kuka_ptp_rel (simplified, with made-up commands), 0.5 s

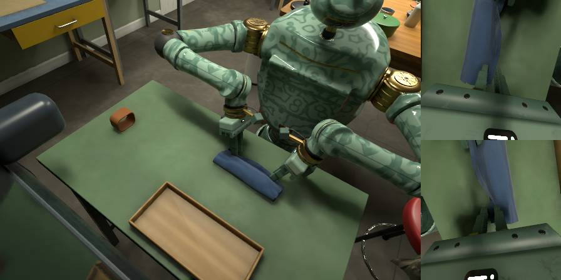R joints 106 40 -89 127 -126 84 -24, 462 -64 881, 22 33 -92, 98 -5 21, 16. L joints 99 43 -82 127 -126 88 -36, 464 79 879, 18 -35 -92, -98 4 -21, 16. Torso joints 189. Base. Camera 932 125 1505, -55 -34 -76, -59 80 7

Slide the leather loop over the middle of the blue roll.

R: PTP_REL {A1 1.69, A2 8.07, A3 5.97, A4 1.59, A5 7.91, A6 3.17, A7 3.32}
R: GRIP(32.0)
L: PTP_REL {A1 2.40, A2 -6.63, A3 4.09, A4 -5.99, A5 10.32, A6 4.38, A7 0.10}
L: GRIP(64.0)
